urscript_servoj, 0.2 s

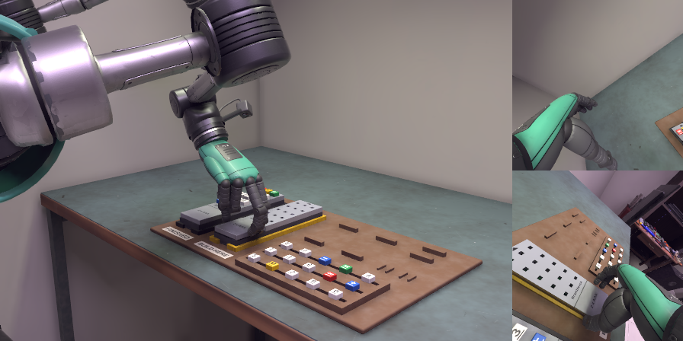R joints 117 21 -116 95 91 -103 161, 498 -131 44, 0 1 -100, -4 -100 -1, 59, tips 15 8 125, 24 82 126, 6 82 126, -10 43 56, -22 42 51. L joints 116 24 -80 61 71 -80 37, 701 126 280, 0 0 -100, -100 0 0, 96, tips 15 12 123, 21 -106 124, 4 -106 125, -13 -107 122, -28 -104 102. Torso joints 180. Base. Camera -118 -800 378, 67 69 -26, 71 -70 -1
servoj([2.0404, 0.3739, -2.0266, 1.6622, 1.5846, -1.8056, 2.8129]) # right
rq_move(97) # right
set_thumb([0.015, 0.008, 0.125]) # right
set_index([0.024, 0.082, 0.126]) # right
set_middle([0.006, 0.082, 0.126]) # right
set_ring([-0.010, 0.043, 0.056]) # right
set_little([-0.022, 0.042, 0.051]) # right
servoj([2.0209, 0.4150, -1.3991, 1.0657, 1.2458, -1.3980, 0.6472]) # left
rq_move(0) # left
set_thumb([0.015, 0.012, 0.123]) # left
set_index([0.021, -0.106, 0.124]) # left
set_middle([0.004, -0.106, 0.125]) # left
set_ring([-0.013, -0.107, 0.122]) # left
set_little([-0.028, -0.104, 0.102]) # left
set_torso([0.180])
set_base([0.000, 0.000, 0.0000])

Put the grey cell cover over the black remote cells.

servoj([2.0486, 0.3740, -2.0169, 1.6718, 1.5943, -1.8184, 2.8185]) # right
rq_move(73) # right
set_thumb([0.015, 0.005, 0.125]) # right
set_index([0.024, 0.087, 0.125]) # right
set_middle([0.006, 0.087, 0.126]) # right
set_ring([-0.010, 0.041, 0.060]) # right
set_little([-0.022, 0.040, 0.054]) # right
